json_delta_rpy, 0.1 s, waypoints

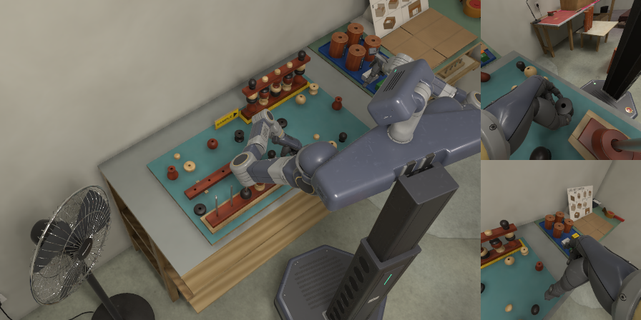R 500 -283 328, 28 29 -91, 71 -71 0, 72, tips 15 -12 123, 15 106 124, 6 43 74, -10 40 66, -22 39 60. L 397 72 60, -39 10 -92, 26 97 0, 24, tips 15 -19 125, 15 -73 126, 6 -44 74, -10 -40 66, -21 -39 59. Base. Camera -514 718 1650, 52 -24 -82, -40 -92 1

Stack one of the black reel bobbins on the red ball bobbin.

{"right": {"position": {"x": 0.1, "y": -0.2, "z": -0.1}, "thumb": {"thumb_x": -0.2, "thumb_y": 0.3, "thumb_z": 0.1}, "index": {"index_x": 1.0, "index_y": 0.1, "index_z": 0.5}, "middle": {"middle_x": -0.1, "middle_y": -0.2, "middle_z": 0.6}, "ring": {"ring_x": 0.0, "ring_y": 0.1, "ring_z": -0.2}, "little": {"little_x": 0.2, "little_y": 0.0, "little_z": -0.1}}, "left": {"position": {"x": 0.3, "y": 0.3, "z": 0.2}, "rotation": {"roll": -0.2, "pitch": 0.1, "yaw": 0.4}, "grip": 0.09, "thumb": {"thumb_x": 1.0, "thumb_y": -14.8, "thumb_z": -3.2}, "index": {"index_x": 1.4, "index_y": 14.4, "index_z": -3.1}, "middle": {"middle_x": 0.0, "middle_y": 0.0, "middle_z": -4.0}, "ring": {"ring_x": 0.0, "ring_y": 0.0, "ring_z": -4.0}, "little": {"little_x": 0.8, "little_y": 0.0, "little_z": -4.0}}, "base": {"forward": 0.2, "left": 0.6, "turn_left": 0.0}}
